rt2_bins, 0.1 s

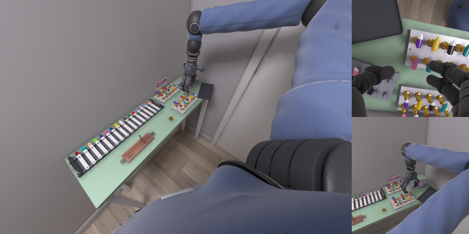R 707 -404 81, -1 4 -100, -55 83 4, 61, tips 0 -40 167, 15 43 173, -15 43 173. Base. Camera 125 -39 573, 58 -27 -77, -42 -91 0

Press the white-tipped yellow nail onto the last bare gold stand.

0 136 122 130 129 130 152 122 128 128 128 128 128 128 128 129 128 128 128 128
